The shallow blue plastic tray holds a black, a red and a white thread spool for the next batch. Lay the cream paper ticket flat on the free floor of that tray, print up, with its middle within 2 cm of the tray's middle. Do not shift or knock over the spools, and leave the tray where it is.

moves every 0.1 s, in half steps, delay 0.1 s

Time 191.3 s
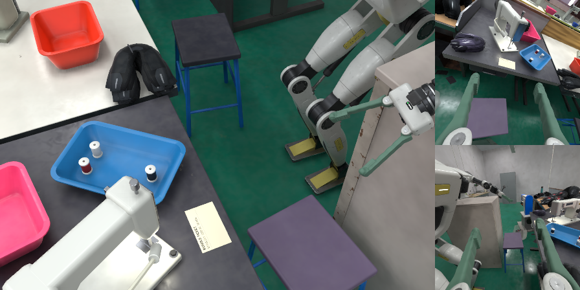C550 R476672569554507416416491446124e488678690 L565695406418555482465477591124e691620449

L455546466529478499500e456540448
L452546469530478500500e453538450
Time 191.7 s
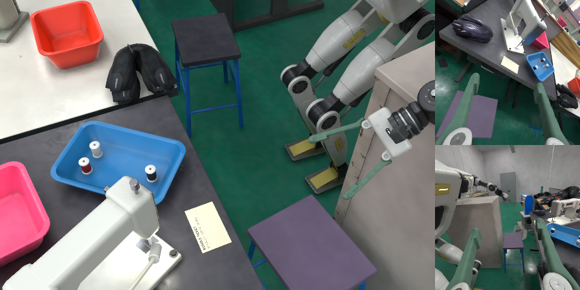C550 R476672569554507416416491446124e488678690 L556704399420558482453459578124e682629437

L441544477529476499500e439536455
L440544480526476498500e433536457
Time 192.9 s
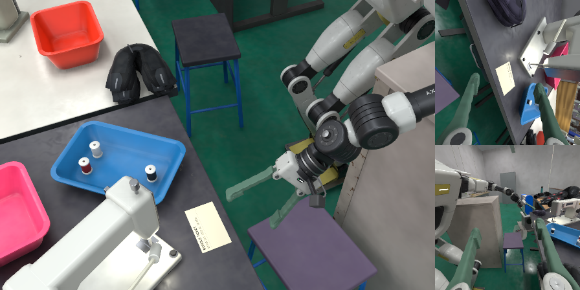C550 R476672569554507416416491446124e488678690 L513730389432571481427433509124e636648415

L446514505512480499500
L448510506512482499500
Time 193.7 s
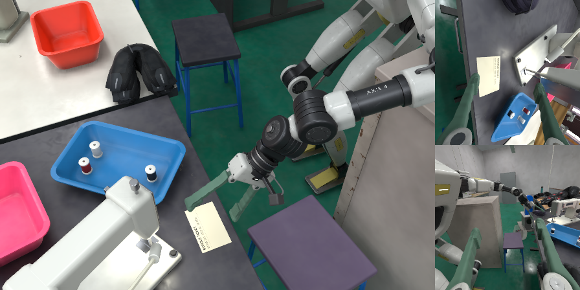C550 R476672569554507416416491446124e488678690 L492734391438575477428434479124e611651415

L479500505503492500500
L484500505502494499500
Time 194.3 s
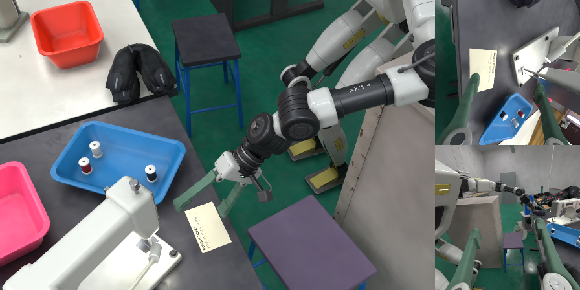C550 R476672569554507416416491446124e488678690 L486734393439575476430434472124e604651416

hold
hold
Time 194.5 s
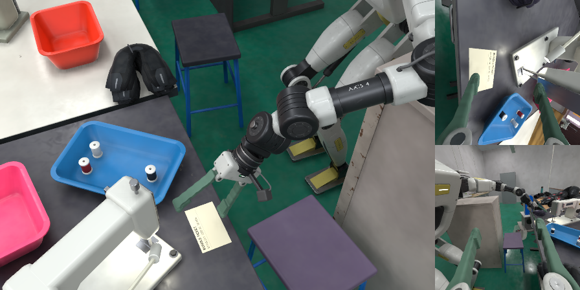C550 R476672569554507416416491446124e488678690 L485734393439576475430434471124e604651416

L494510499500500500460
L488522497500500500460
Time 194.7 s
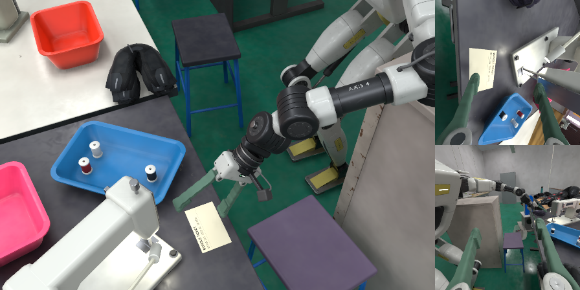C550 R476672569554507416416491446124e488678690 L485734392439575475430434471124e604651416

L486530495500500500460
L486534498
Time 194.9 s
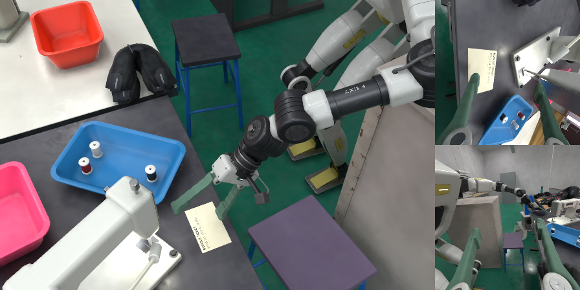C550 R476672569554507416416491446124e488678690 L484737392439576475430435471121e602652416

L488534497500500500460
L490534497500500500460
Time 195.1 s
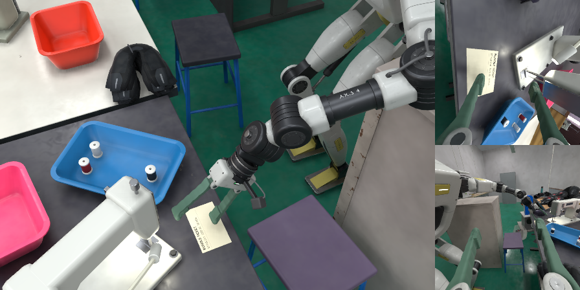C550 R476672569554507416416491446124e488678690 L483740392439576475430435471102e600654417

L490530497498500501462
L494528499
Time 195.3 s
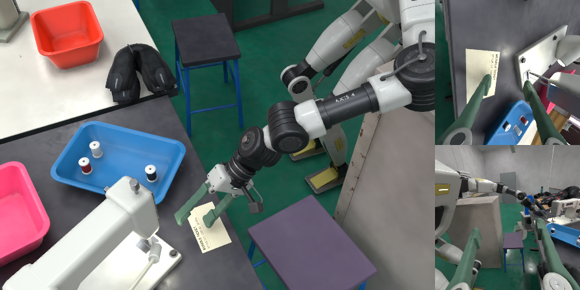C550 R476672569554507416416491446124e488678690 L481745391439576475430435471067e598656417

L497524500
L503522500
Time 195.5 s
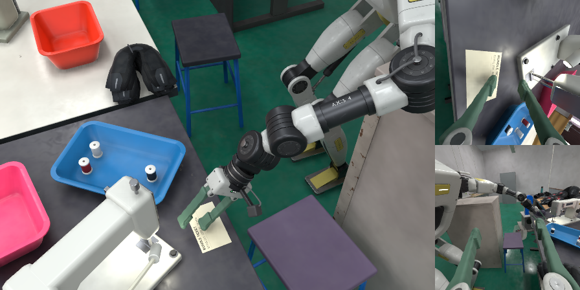C550 R476672569554507416416491446124e488678690 L481747391439575475430434472050e597657418

L514514505
L528506511
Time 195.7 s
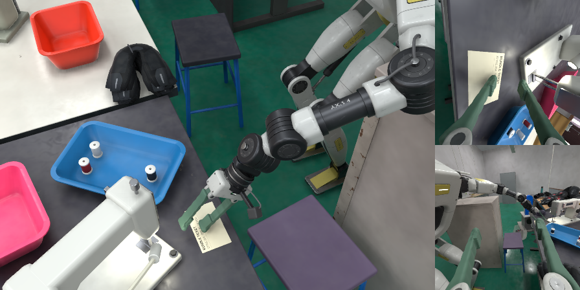C550 R476672569554507416416491446124e488678690 L481749391439575475430434472049e597659418

L541506515
L545506517
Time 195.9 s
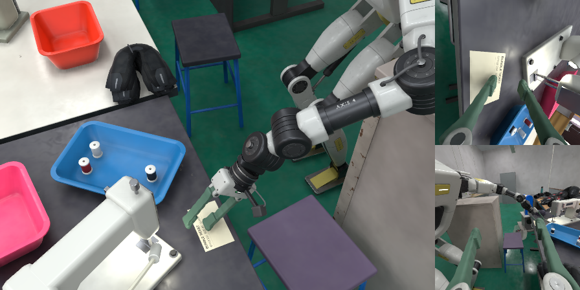C550 R476672569554507416416491446124e488678690 L484749393439575475430434472049e599659418

L547506517
L547504517e538486491
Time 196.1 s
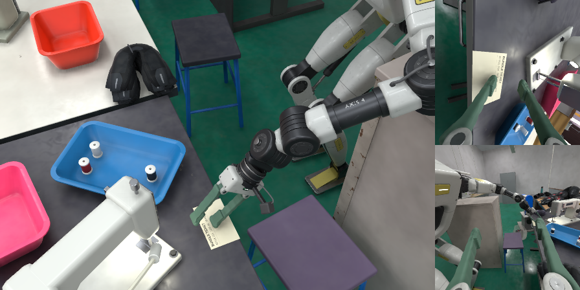C550 R476672569554507416416491446124e488678690 L489749395439575475431434472049e604658417

L538496514500500500500e537486493
L531486512500500503500e538490494
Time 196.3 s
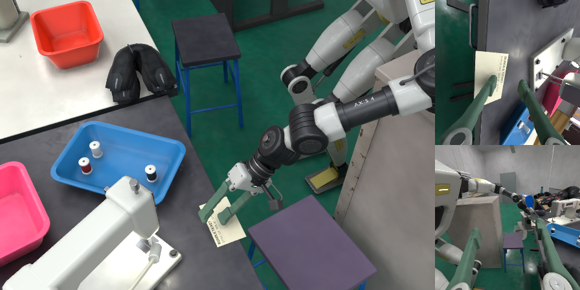C550 R476672569554507416416491446124e488678690 L493749396439575475431434472049e608657416

L553488521499500506500e562488494
L580502530498500507500
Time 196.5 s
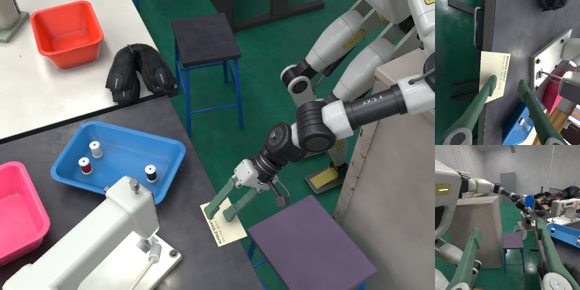C550 R476672569554507416416491446124e488678690 L496748398438574474431433472050e612656415

L566526526
L534542512
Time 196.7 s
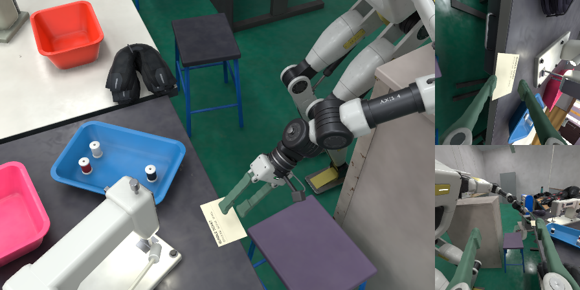C550 R476672569554507416416491446124e488678690 L507749402436572473433431473050e621655415

L504542502
L486530495
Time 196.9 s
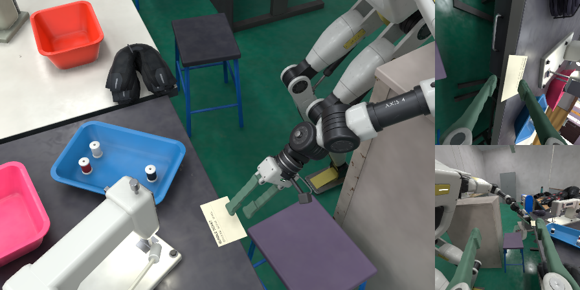C550 R477672569554507416416491446124e488678691 L509754403436572473433431473050e624656415

L488514497
hold
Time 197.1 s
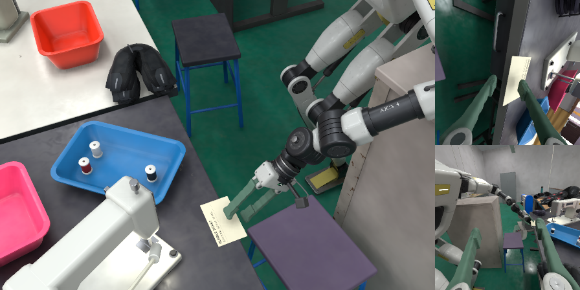C550 R476672569554507416416491446124e488678690 L507756402436572474433431473050e622658415

hold
L500500500
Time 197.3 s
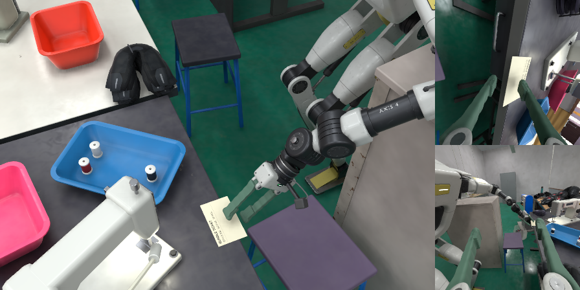C550 R477672569554507416416491446124e488678690 L507756402436572474433431473050e621658415

L496500498
L477496492500502500500
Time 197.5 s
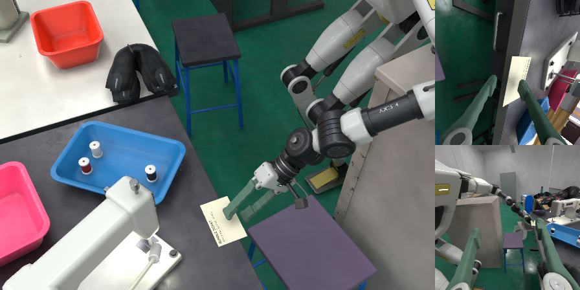C550 R476672569554507416416491446124e488678690 L507756402436572473433431473050e621658415

L459490485
L467478489
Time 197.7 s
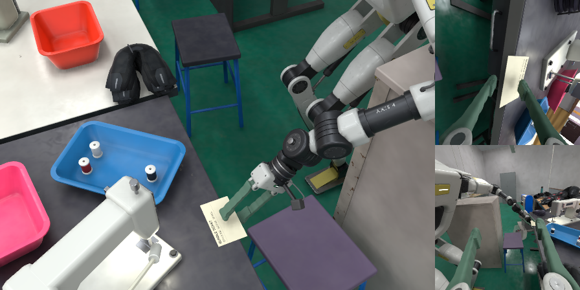C550 R476672569554507416416491446124e488678690 L505756401436572474433431473050e620658415

L486464495500500500500
L496454498
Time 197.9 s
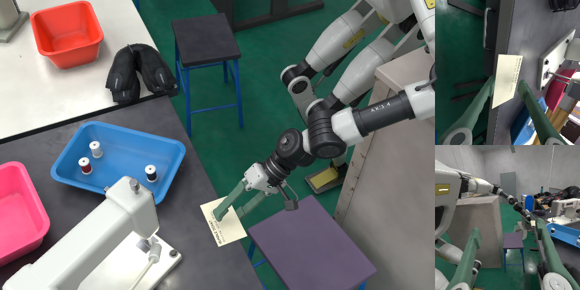C550 R476672569554507416416491446124e488678690 L501753400436572474433431473050e617658415

L495454496
L495472496
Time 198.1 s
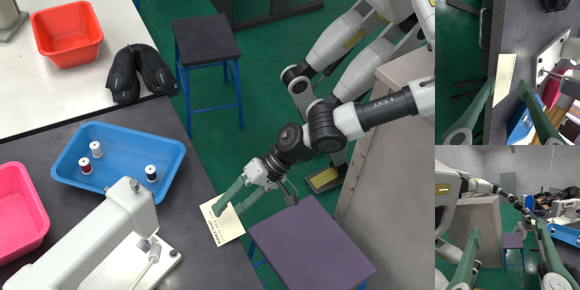C550 R476672569554507416416491446124e488678690 L500748399436572474433431473050e618657415

hold
hold
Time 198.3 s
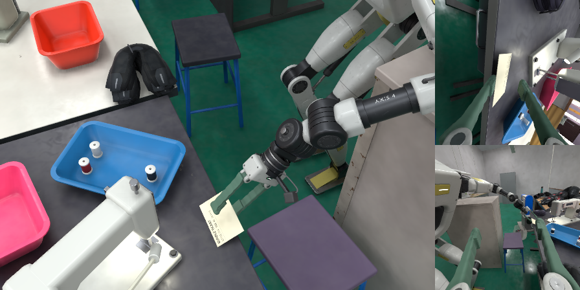C550 R476672569554507416416491446124e488678690 L500745399436572474433431473050e619655415

L500500500500500500460
L501500502500500500460
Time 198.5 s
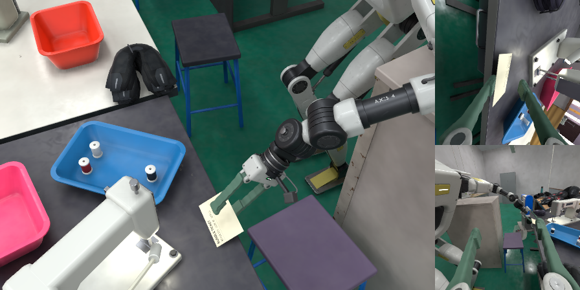C550 R476672569554507416416491446124e488678690 L500745399436572474433431473050e618655415

L500500500500500500460
L500500500500500500460
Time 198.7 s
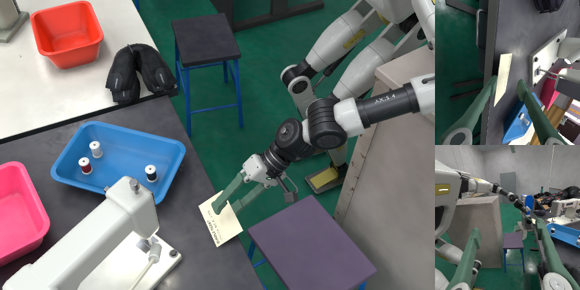C550 R476672569554507416416491446124e488678690 L500745399436572474433431473038e619655415

L500500500500500500469e497494500
Le497494500
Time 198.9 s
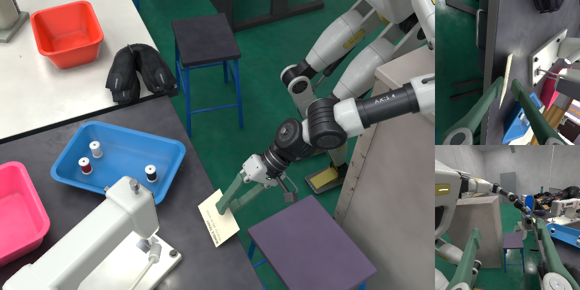C550 R476672569554507416416491446124e488678690 L500745399436572474433431473010e619655415

hold
hold
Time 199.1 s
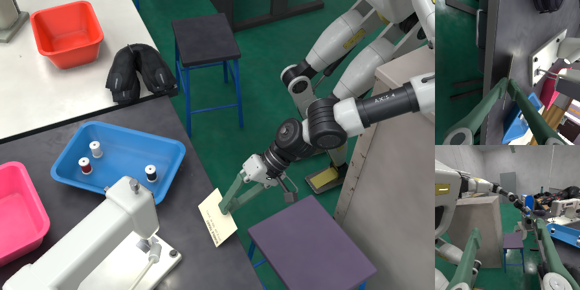C550 R476672569554507416416491446124e488678690 L500745399436572474433431473000e618655415

L497498500
L486480501
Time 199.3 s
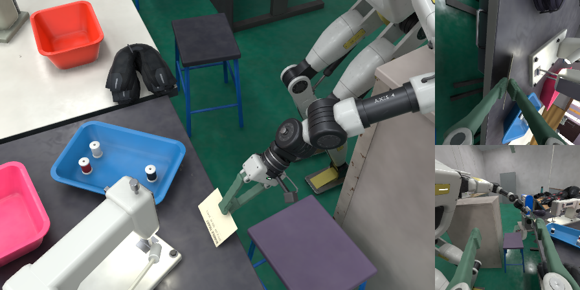C550 R476672569554507416416491446124e488678690 L500745399436572474433431473000e618655415

L470460503500498500500
L453444510502490499500
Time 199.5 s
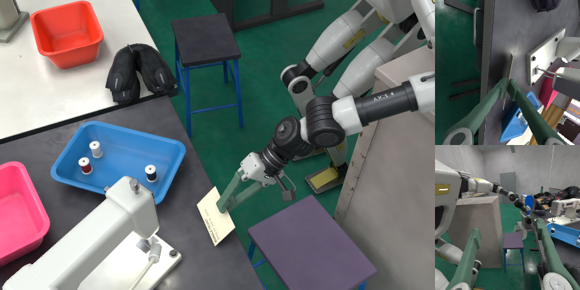C550 R476672569554507416416491446124e488678690 L498742399435572474433430473000e618654415

L440434520502480499500
L433430530502474496500e408478511
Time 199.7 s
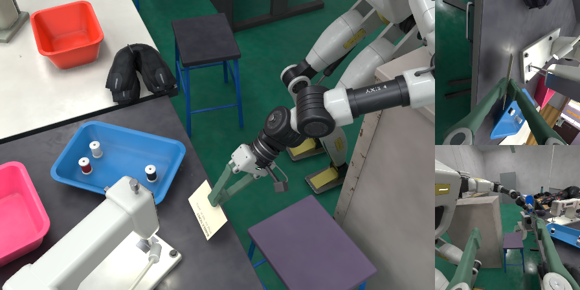C550 R477672569554507416416491446124e488678690 L492736401437572472435431469000e614653415

L432434536502470496500e390472519
L430438540502468496500e380474529
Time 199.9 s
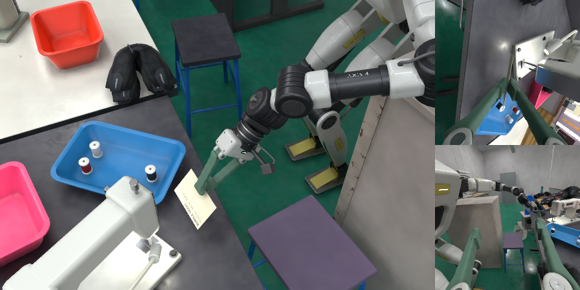C550 R476672569554507416416491446124e488678690 L484728404441573466438432462000e605651416

L429442542502468496500
L429446545501468494500
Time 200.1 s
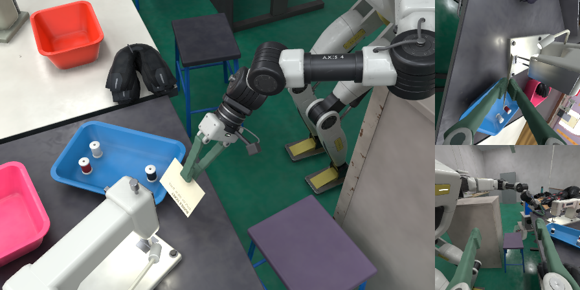C550 R476672569554507416416491446124e488678690 L477721408446574460442433454000e593648418

L427448549501468494500
L426452552502468496500
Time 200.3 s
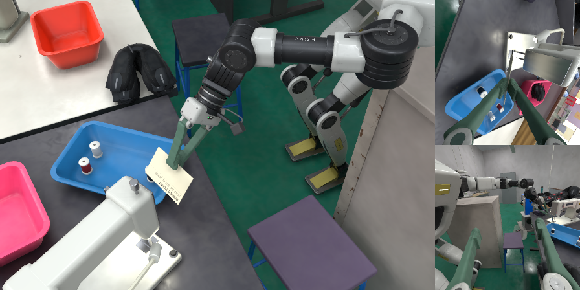C550 R476672569554507416416491446124e488678690 L469716413452575455447434447000e579646423

L426456552502468496500
L431464548500472497500
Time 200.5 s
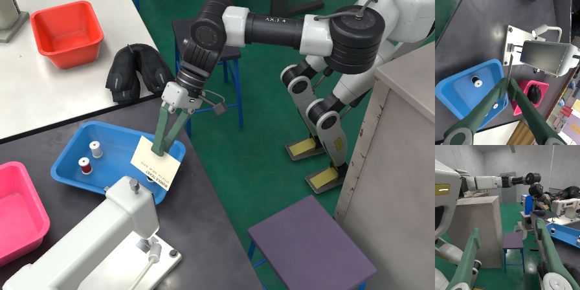C550 R476672569554507416416491446124e488678690 L460710419458577451452436440000e564643432

L437470546500474497500e401466605
L447476539500478497500e419470599
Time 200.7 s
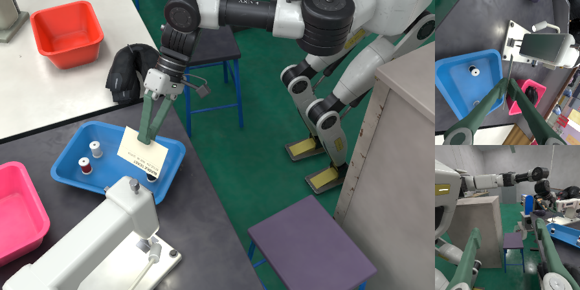C550 R476672569554507416416491446124e488678690 L453707424464578448458437435000e552640442

L458482531499484498500e442480583
L468490524500488500500
